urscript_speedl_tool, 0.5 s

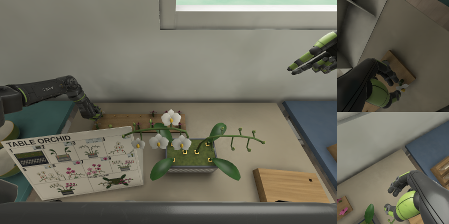R 366 247 335, -55 83 -1, 74 50 44, 25, tips 15 27 124, 23 67 125, 6 67 125, -10 40 66, -21 39 60. L -389 615 440, 26 82 51, 0 -53 85, 16, tips 15 -31 124, 24 -62 125, 6 -62 125, -10 -40 66, -21 -39 60. Base. Head 0 54. Camera 682, 0 81 58, 100 0 0

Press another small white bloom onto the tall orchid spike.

speedl(in_tool([-0.001, 0.000, 0.000, 0.00, 0.00, 0.00]), a=5) # right
rq_move(189) # right
set_thumb([0.000, 0.000, 0.000]) # right
set_index([0.000, 0.000, 0.000]) # right
set_middle([0.000, 0.000, 0.000]) # right
set_ring([0.000, 0.000, 0.000]) # right
set_little([0.000, 0.000, 0.000]) # right
speedl(in_tool([-0.001, -0.001, 0.020, 0.00, 0.00, 0.00]), a=5) # left
rq_move(211) # left
set_thumb([0.000, 0.000, 0.000]) # left
set_index([0.000, 0.000, 0.000]) # left
set_middle([0.000, 0.000, 0.000]) # left
set_ring([0.000, 0.000, 0.000]) # left
set_little([0.000, 0.000, 0.000]) # left
set_base([0.000, 0.000, 0.000])
set_head([0.00, 0.00])
